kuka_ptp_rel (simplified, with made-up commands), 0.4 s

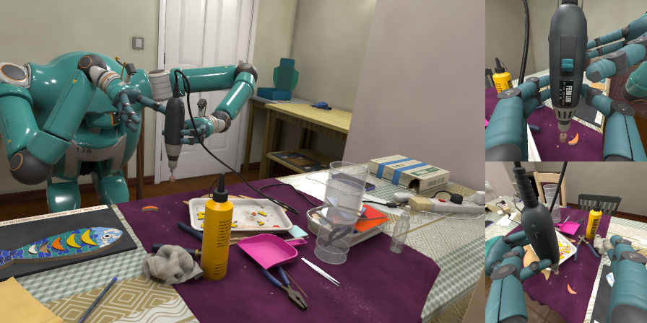R joints 86 16 -23 129 15 -107 123, 530 46 252, 80 43 -41, 48 -88 0, 126, tips 0 -75 146, 12 74 147, -12 74 147. L joints 120 93 -107 125 80 26 98, 537 101 211, 49 -87 0, -87 -49 -1, 39, tips 0 28 145, 12 -29 147, -12 -28 146. Torso joints 335. Base. Camera 1338 -272 450, -76 57 -32, 57 82 11

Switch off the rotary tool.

R: PTP_REL {A1 -0.99, A2 0.12, A3 -0.84, A4 -4.06, A5 -0.91, A6 4.97, A7 -0.81}
L: GRIP(23.8)
